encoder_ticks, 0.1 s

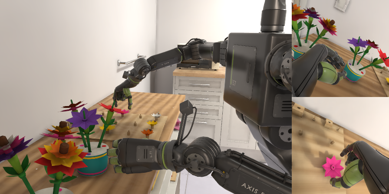R joints 89 84 -104 103 -129 59 -109, 458 -508 65, -1 1 -100, 80 -60 -1, 44, tips 15 6 124, 15 87 125, 6 43 74, -10 40 66, -21 39 60. L joints -3 45 -12 127 43 -28 69, 448 140 130, 30 -87 -40, -95 -25 -16, 11, tips 15 -34 124, 21 -60 125, 4 -60 125, -12 -60 122, -28 -62 109. Torso joints 466. Base. Camera 442 786 419, -7 -97 -23, -100 7 1
3056,3004,868,3219,581,2714,807,44,15,6,124,15,87,125,6,43,74,-10,40,66,-21,39,60,2008,2557,1910,3494,2539,1731,2831,11,15,-34,124,21,-60,125,4,-60,125,-12,-60,122,-28,-62,109,466,0,0,2048

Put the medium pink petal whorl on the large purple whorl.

3042,2996,862,3213,563,2707,828,45,15,5,124,15,88,125,6,43,74,-10,40,65,-22,39,59,2009,2557,1910,3494,2540,1731,2831,11,15,-34,124,21,-59,126,4,-60,125,-13,-60,122,-28,-62,109,466,0,0,2048
